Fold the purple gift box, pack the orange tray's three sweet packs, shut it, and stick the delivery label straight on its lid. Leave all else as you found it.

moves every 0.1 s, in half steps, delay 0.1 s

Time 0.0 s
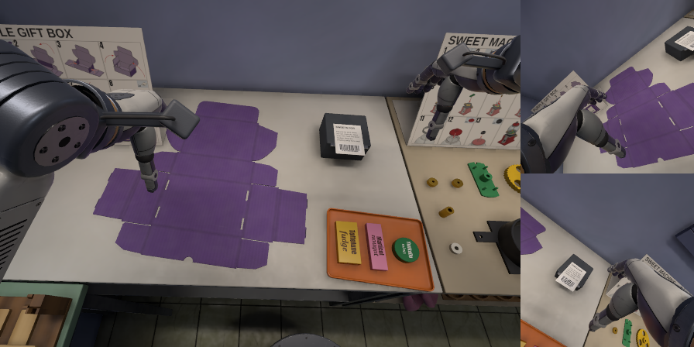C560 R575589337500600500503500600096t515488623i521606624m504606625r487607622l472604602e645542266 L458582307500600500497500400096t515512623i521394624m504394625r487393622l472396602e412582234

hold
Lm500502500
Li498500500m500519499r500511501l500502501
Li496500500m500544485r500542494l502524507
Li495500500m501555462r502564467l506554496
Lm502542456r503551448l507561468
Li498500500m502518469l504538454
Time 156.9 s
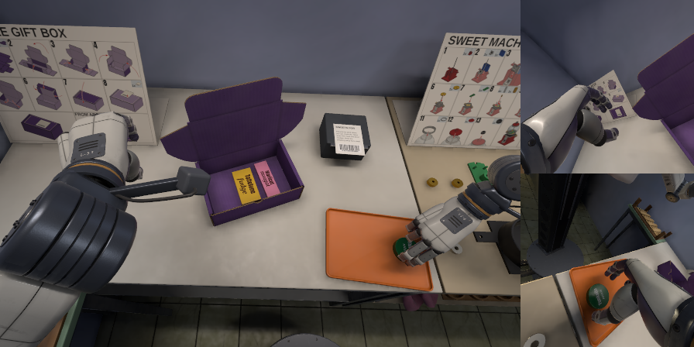C560 R588642284500600500416500445075t515501624i524592625m507591626r490540566l479539559e670574255 L447584307486591540531542415040t515480625i523426626m507426625r490460566l479461559e408587213

hold
R498512502
R496532500
R496548498
R498550500
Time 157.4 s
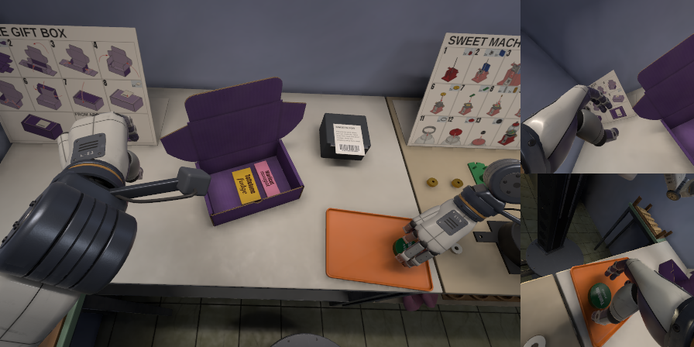C560 R587647284500600500416500446075t515501624i524592625m507591626r490540566l479539559e669575257 L447584307486591540531542415040t515480625i523426626m507426625r490460566l479461559e408587213

R500538500
R500520500
hold
hold
hold
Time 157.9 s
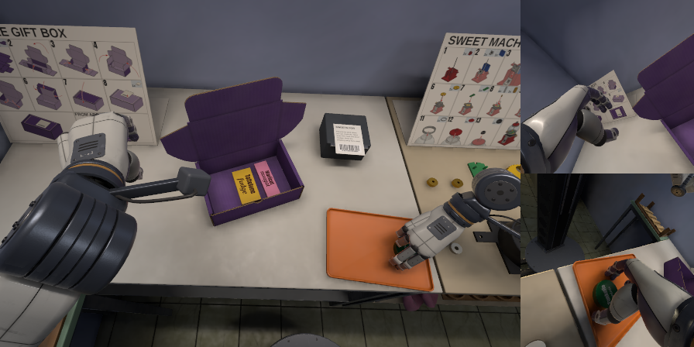C560 R587652284500600500416500446075t515502624i524592625m507591625r490540566l479539559e668576258 L447584307486591540531542415040t515480625i523426626m507426625r490460566l479461559e408587213

Rt500505500i500495500m500495500
L500500500
Rt500505500i500495500
Rt500505500i500495500m500495500
Rt500505500i500495500m500495500
Ri500495500m500495500
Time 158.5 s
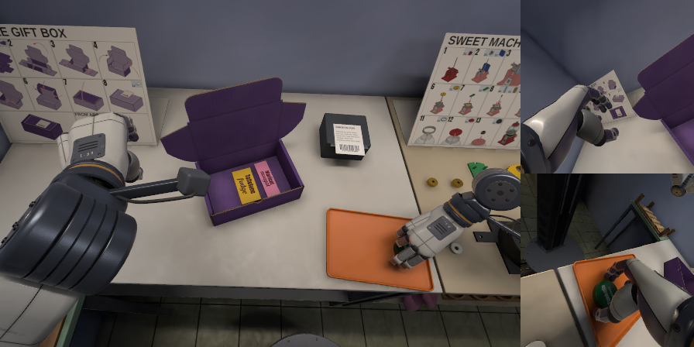C560 R587652284500600500416500446062t515508624i524585625m507586625r490540566l479539559e668576258 L447584307486591540531542415040t515480625i523426626m507426625r490460566l479461559e408587213

Rt500504500i500495500m500495500
Rt500504500i500495500m500495500
Rt500504500i500495500m500495500
Rt500499500i500495500m499500500
Ri500495500
Rt500505500i500499500m500498500
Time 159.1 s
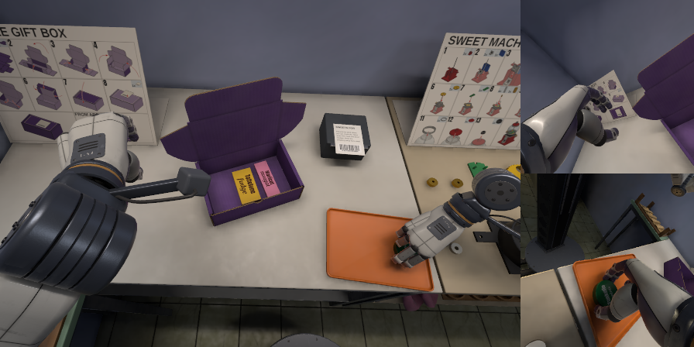C560 R587652284500600500416500446053t515511624i524577626m506581625r490540566l479539559e668576258 L447584307486591540531542415040t515480625i523426626m507426625r490460566l479461559e408587213

Rt500513499i499497499m500494499r500500498l500500498
Rt501520498i499494499m500491499r500500497
R500498500i499492499l501500497
R500482500t501518497i499491499m500490498r500500497
R500460500i499490499r500500497l501501498
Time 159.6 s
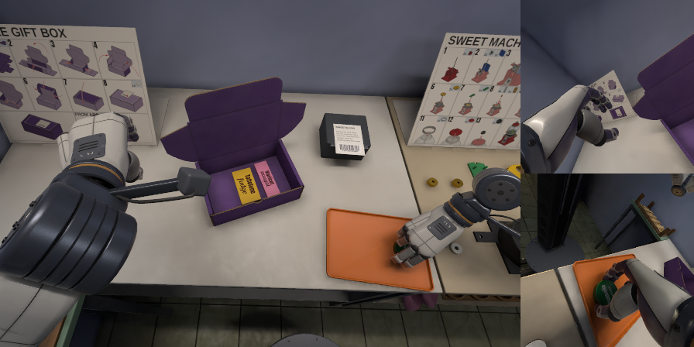C560 R587651284500600500416500446049t515514625i524576625m506580626r490540563l479539556e669576258 L447584307486591540531542415040t515480625i523426626m507426625r490460566l479461559e408587213

R500432500l500500498
R500418498r500500497l500500498
R500440500
R500476500i499491498r500500497l500501498
hold
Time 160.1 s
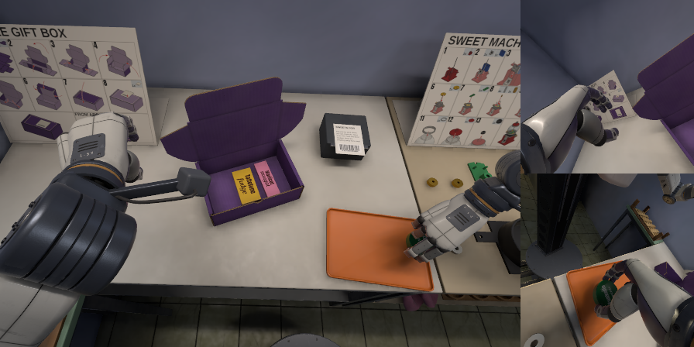C560 R587637284500600500416500446049t515514624i524576626m506580625r491540559l479540553e670574254 L447584307486591540531542415040t515480625i523426626m507426625r490460566l479461559e408587213

hold
R481458515500522500500i499492499r499501499l500501499
R457420532500544500500e498484508
R426424557500556500500e478480539 Le500496500
R403458574500556500500r500501499l500501499e457480572
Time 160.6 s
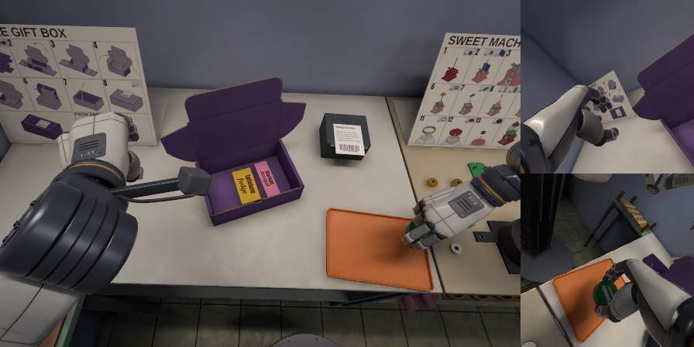C560 R582627289500600500407500463049t515514624i524576625m506580625r490541557l478541552e670573255 L447584307486591540531542415040t515480625i523426626m507426625r490460566l479461559e408587213

R390482585500558500500
R384490589500558500500
R384494585500558502500r500502499
R383496581502558502500
R381498577502558500500e400470582
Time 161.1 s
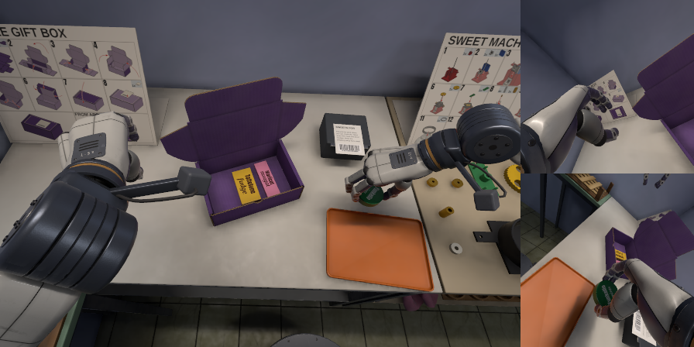C560 R551623312500600499402501518049t515514624i524576625m506580625r490543556l478542551e651567280 L447584307485591540531542415040t515480625i523426626m507426625r490460566l479461559e408587213

R377500571502556500500
R371498563502556500500
R366500550502558500500
R360500534504558500500
R359500520504558500500e342488541
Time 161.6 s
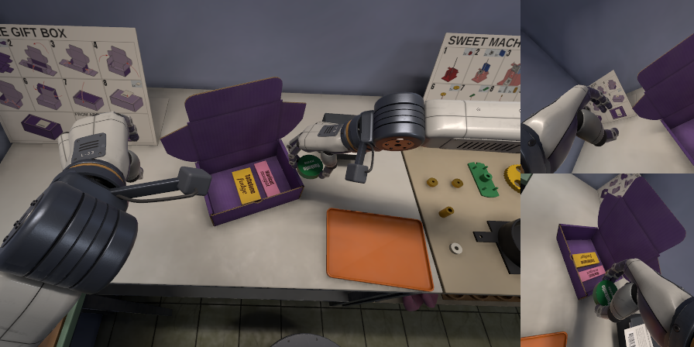C560 R519623326501600499422501562049t515514624i524576625m506580625r490543556l478542551e619561297 L447584307485591540531542415040t515480625i523426626m507426625r490460566l479461559e408587213

R356500504502558500500e333488527
R358504490502554500500e329494511
R359512480502536500500e338508497
R365526476e356520486
R399564482e391544485
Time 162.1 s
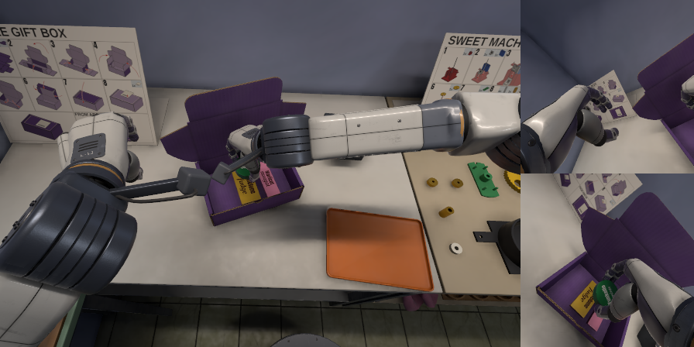C560 R483625324500600499449501586049t515514624i524576625m506580625r490543556l478542551e579561300 L447584307486591540531542415040t515480625i523426626m507426625r490460566l479461559e408587213

R436598489e426558487
R472610497
R490596500
R500572500
R502552498t502518498
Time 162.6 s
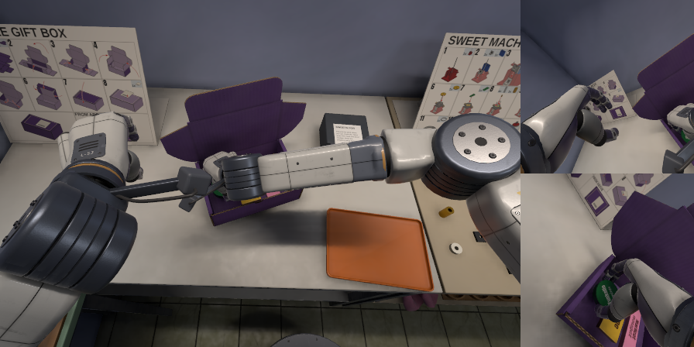C560 R474647323500600499449501586049t515514624i524576625m506580625r490543556l478542551e568575298 L447584307486591540531542415040t515480625i523426626m507426625r490460566l479461559e408587213

R502534498
R500524500
hold
R500504500
hold
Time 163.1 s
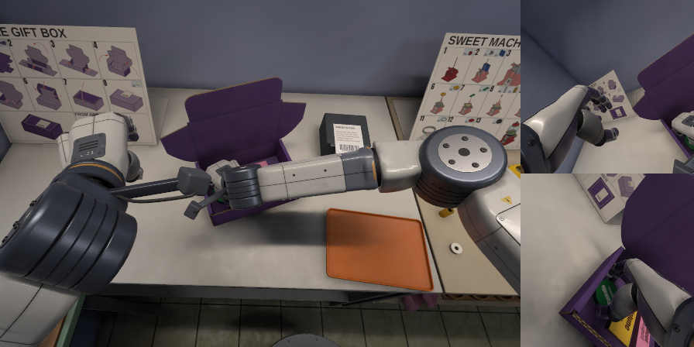C560 R474652323500600500449500586049t516514625i524576625m506580625r490543556l478542551e567578297 L447584307486591540531542415040t515480625i523426626m507426625r490460566l479461559e408587213

hold
hold
R500498500t500509499i500496499m500495499 L511494516496500498500t500496499i500503499m499501500
R500496500t500499500i500499500m500499500 L523486535492500498500t501486498i500507499m499506499r500500498l500500499
R500488500t500498500i500502500m500502500 L530480545490502498500t501495499i500503500m500502500r500500499l501500500
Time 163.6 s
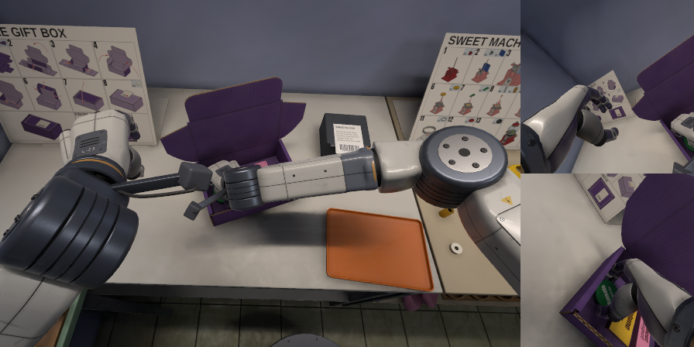C560 R474652323500600500448500586051t516512625i524576625m506580625r490543556l478542551e567578297 L449583310487592537531540414033t515476624i523429625m506428625r490460566l479461559e410586218

R502476502t500496500i500505500m500504500e502480502 L530480545490502498500t501486497i499507499m500507498r500499498l500500499
R502454500t500491500i500513500m500511500r500499502l500499501e504468504 L528480543490500496500t500505501i500499501m500500501r500500501l500500501
R500432500t500493500m500508500r500496503l500500503e510458504 L526482541490500496500i500499500m500500501l500500501
R500416500i500507500r500499505l500499504 L528482541490500498500t499508502
R500412502t499500500r500499503l501498506 L528484541490500498500
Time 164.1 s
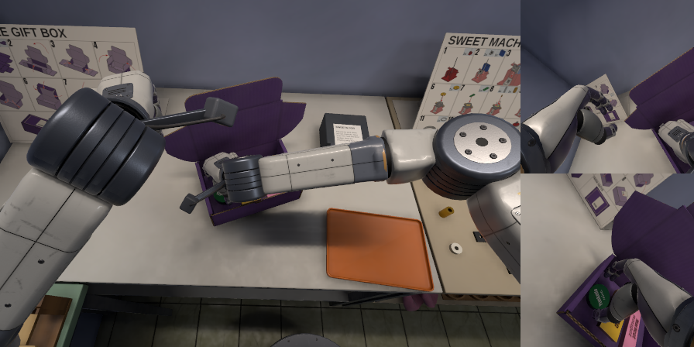C560 R475639323500600500449500586070t516504625i524589626m506589625r490540559l478541554e569570298 L456578321490595529532530410030t515475624i523431625m506430625r490460566l478461560e418581233

R500444500r500501505 L519492527
R500476500m500499500r500499505l500500502 L506496510
Rr500499505l500500502
R498500498r500500502
Rr500500501
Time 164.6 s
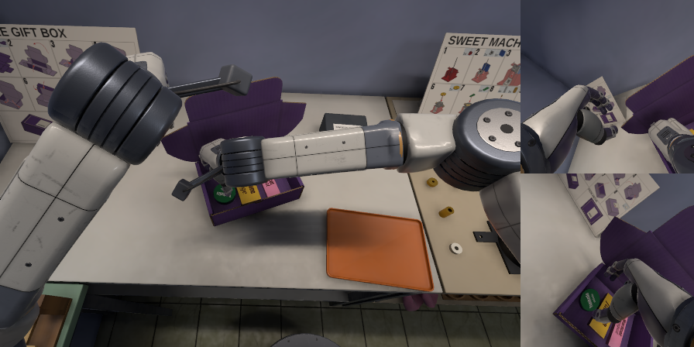C560 R475631323500600500448500586069t515505625i524589626m506589625r490540565l478540558e570567298 L458577324490596526532528409031t515476625i523430625m506430625r490460566l479461560e421580237

hold
hold
L500498498
hold
hold
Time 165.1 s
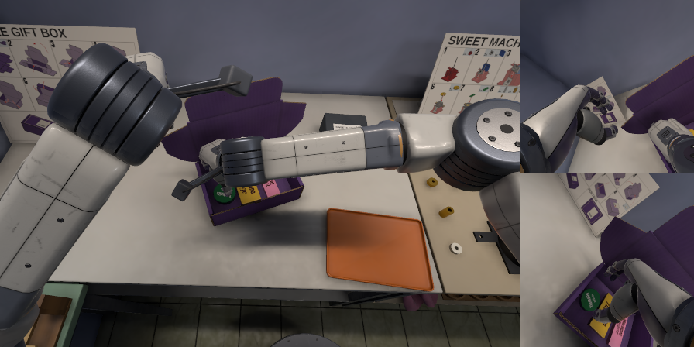C560 R475631323500600500448500586069t515505625i524589626m506589625r490540566l478539559e570567298 L458577324490596526532528409031t515476625i523430625m506430625r490460566l479461560e421580237

hold
R532494511500476500500t500505500i500494500m500494500e544492512 L511496516496500498500
R561488521500450500500t500511500i500488500m500488500e591490520 L525490535492502498500
R583486529500436502500i500488500m500488500e617492519 L536490546488502498500
R585488528500434502500t500510500i499488500m500488500 L540494546488500498500
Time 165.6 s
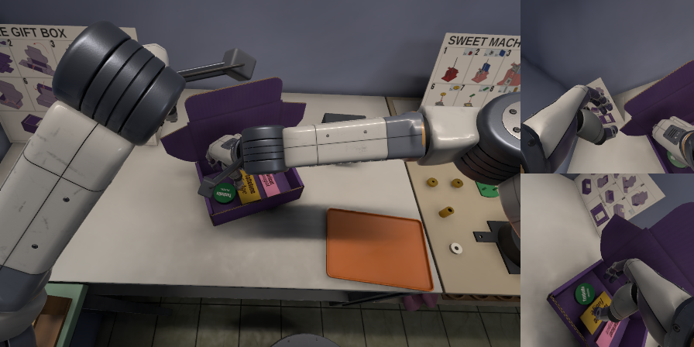C560 R482630325501600500431501573054t515511625i524581626m506580626r490540566l478539559e578565300 L461576328492597523531524408031t515476625i523430625m506430625r490460566l479461560e424578240

R583492521500434502500t500509500i499494500m500495500 L534498541490500496500
R582496513500436500500t500508500i500494500m500495500 L530502539490500496500
R584504509500436500500t500506499i500495499m500495499r500500499 L532506539490500496500
R584508508500436500500t500503500i500498500m500497500r499500500 L536508540490500498500
R586512506498434500500t501509498i499495499m500495499r500500499 L531508533490502498500
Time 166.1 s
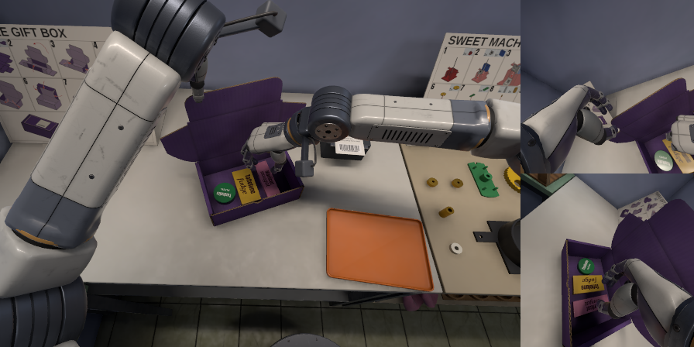C560 R505630329500600500402500519030t515524624i524569625m506569625r490540565l478539559e606572301 L471577339496599512532513406031t515476625i523430625m506430625r490460566l479461560e438574253

R582512503498434500500t500500501i500501500m500501500r500500501 L521506523492502498500
R566512501500434500500t500499500e522532495 L510502510496500498500
R548508498500438500500e502522498
R526504499500460500500t500498500e492512502 L498500500
hold
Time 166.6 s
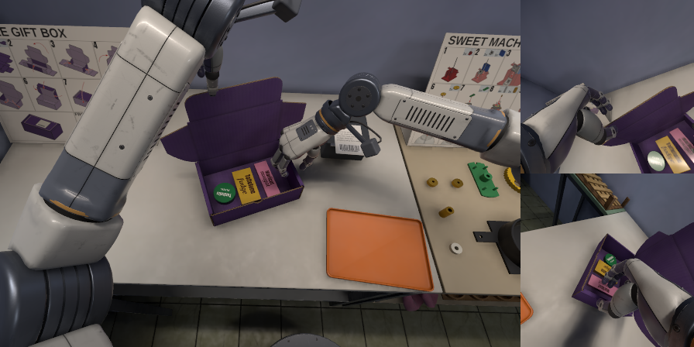C560 R520632329500600500404500471031t515524624i524570625m506570625r490540566l478539559e613579300 L474577342497600508532509406031t515476625i523430625m506430625r490460566l479461560e442572255

hold
hold
R500500500500500500500
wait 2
R502534502t500505500i500496500m500495500 L502524502t500493500i500504500m500505500
R504564502 L504548504
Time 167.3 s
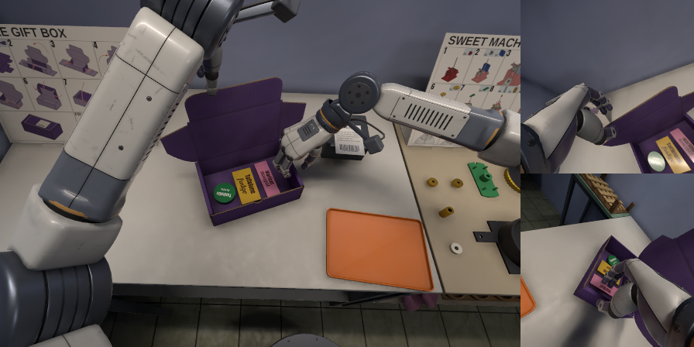C560 R520634330500600500405500468030t515524624i524569625m506569625r490540566l478539559e612580299 L474579342497600509532509406029t515475625i523431625m506431625r490460566l479461560e441573255

R504570502t500505500i500496500 L502560504t500494500i500504500m500505500
R502548502t500505500i500496500m500495500 L500554504t500495500i500504500m500505500e488522492
R500528500500498500500t500504500i500496500 L500534500t500495500i500504500m500505500e492514494
R500512498t500504500i500496500m500495500 Lt500495500i500504500m500505500
Rt500505500i500496500m500495500 L502500498t500495500i500504500m500505500
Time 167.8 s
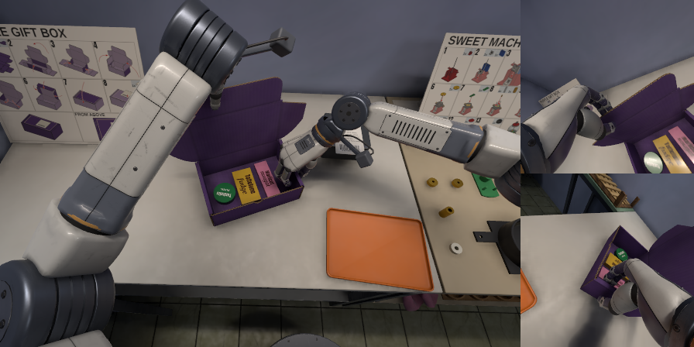C560 R521645330500600500406500467015t515532624i524562625m506561625r490540566l478539559e611586299 L475589342497600509532509406012t515466625i523438625m506440626r490460566l479461560e440579254

Ri500496500m500495500 Lt500495500i500504500m500505500
Ri500496500m500495500 Lt500495500i500504500m500506500
R500504500t500499499i500496500m500495500 Lt500495500i500505500m500506500
R500510500i500496500m501500500 Lt500495499i500505500m500506499
R500518500i500495500m500501499 Lt500499499i500505500m500500499
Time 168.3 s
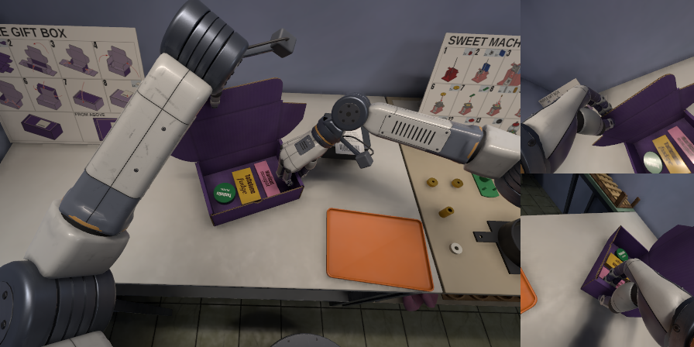C560 R521645330499600500406500467009t515533624i524557625m506556626r490540565l478539559e611586299 L475589342497600509532509406001t515461625i523444625m506446626r490460566l479461560e440579254

R502524500i500495500 Li500505500
R502528500t500508498i499498498m499495498r500500501 Lt500491497i499503499m499506498
R504528500t502522493i498493496m499489496r500501500l501500498 Lt502476491i498508496m499513495r500500498l500499498
Rt504533486i497487493m499484492r500501498 L498502504498500500500t504465483i497514493m499517491r500500497l501500497
Rt504535483i497486493m499485492r500501498l501500497 L498502504t505463480i496516492m498518489l501500497
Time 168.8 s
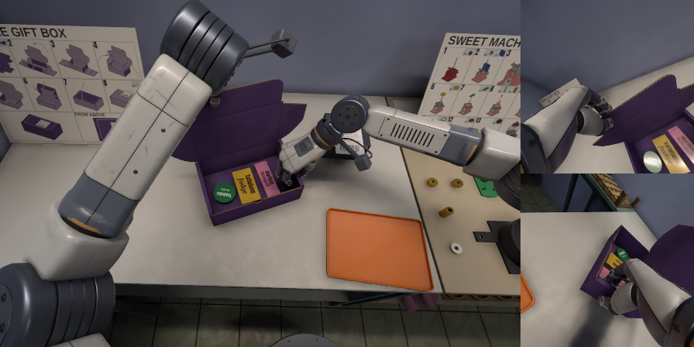C560 R520646330499600502406499467004t515534624i523553624m505553624r490542561l479540558e611587299 L475589342497600508532509406000t515459624i524446625m506447626r490460564l478461558e440579254

Rr500501498 Lm499519489r500500497l501499497
R506524500496502498500r500501498l501500498 Lt505465481i497517492r500500497l501499498
Rr500500498l500500498 Ll500500498
Rl500500498 Lt505465481i502517492m499519488r500500497l500500498
L500502500508498502500
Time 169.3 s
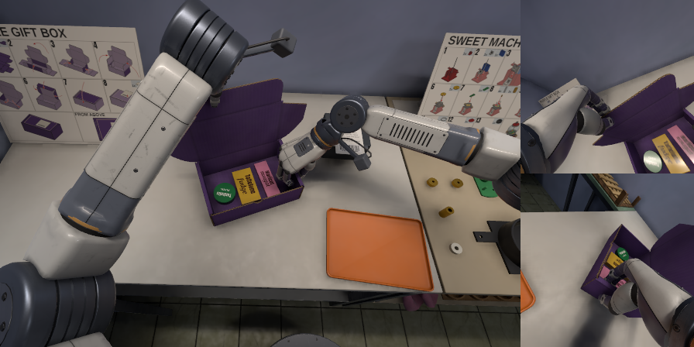C560 R520646330500600501406500467003t516535623i523553624m508553624r490544558l479540555e611587299 L475589342497600508531509405000t515458624i520446625m505447626r490460561l479460555e440579254

Rr500500498l500501498 L502500494522498507500t504465481i499516492r500499497l500499498
L504502490534500511500
L504504492539500514500t503465481i496514493r500499498l500499498
Rt504533484i497486494l500501498 L502510496541500514500
L500514502541500514500
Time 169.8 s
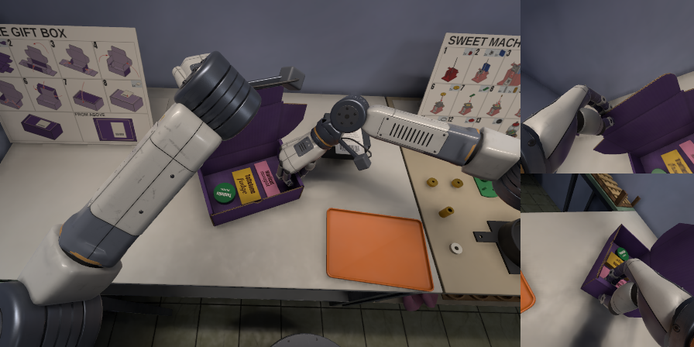C560 R520647330499600501405500467003t516535623i523553624m508553624r490544556l478541552e611587299 L475589341489594531531533411000t516458624i524447625m506447626r490459557l478459552e435584250

L500522504541500514500i495516493m498520488r500499499l500499499
L500530508541500514500e481542471
L498538508541500516500
L496546508541500516500t504469483i498520491m498522486r499498499
L494554510539500514500
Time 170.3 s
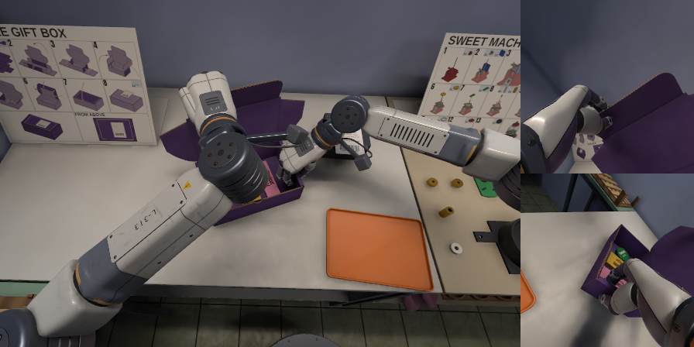C560 R520646330499600501405499468003t515535623i522553624m508553624r490544556l478541551e611588299 L475591342477571567523571433000t515456623i522444626m506445627r490458556l478458551e429596241

L495558514536500511500t505468482i498519491m498521488
L495562516536500511500
L497560518533500513500e511550480
L497560518531500513500e513544485
L497558518530500511500e516538491
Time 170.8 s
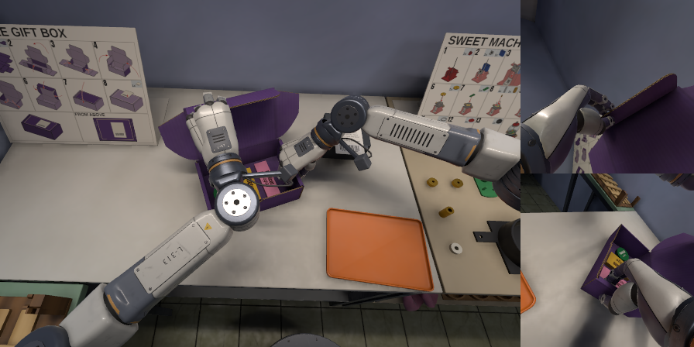C560 R520647330499600501405500468003t515535623i522553624m508553624r490544556l478541551e611587299 L474600344470542586514591460000t517457624i529446625m507446626r489457556l478458551e431608236

L497558518526502509500
L497554518520502509500t503465481i491516493m497519490
L497552516516500507500
L497550516512500504500t504464479
L497542514506500502500
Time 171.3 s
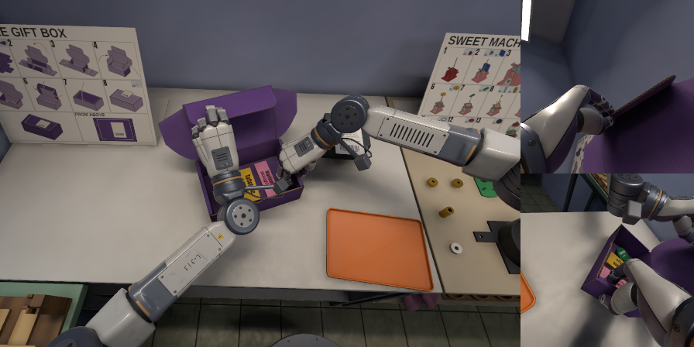C560 R520646330499600501405499468003t515535623i522553624m508553624r490544556l478541551e611587299 L473608347468521592507598480000t516457624i524444626m507444627r489457556l478458551e435615235

L500532510
Lt504465480m497522488
L500524504494500500500
L504510494488500498500
L509490478476500493500
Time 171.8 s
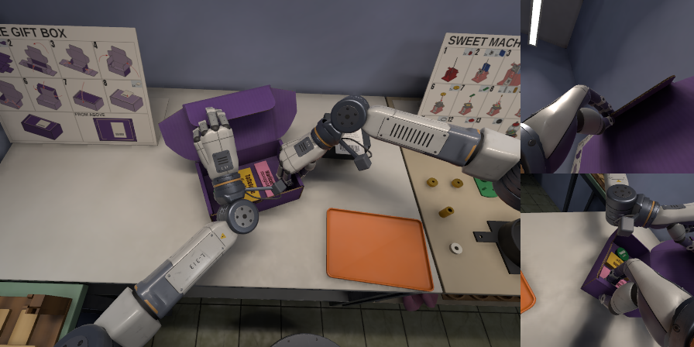C560 R520647330499600501405499468003t515535623i522553624m508553624r490544556l478541551e611587299 L473609347468519593506598482000t516457624i523444626m507443627r489457556l478458551e436616235

L514470463466500489500e467478485
Re500500500 L516462455461500486500e466470489
L516462457457500486500e472466497
L514464459457500486500e482464505
L511474470464500489500
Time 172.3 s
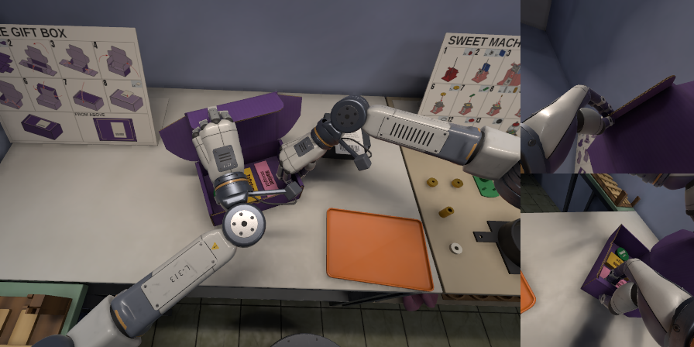C560 R520647330499600501405499468003t515535623i522553624m508553624r490544556l478541551e611586299 L477599335472548583516588454000t516457624i523445626m507445626r489457556l478458551e429609233

L505488486
L500500498492500498500
hold
hold
L500502504496500500500t503472486i498512495m498515492
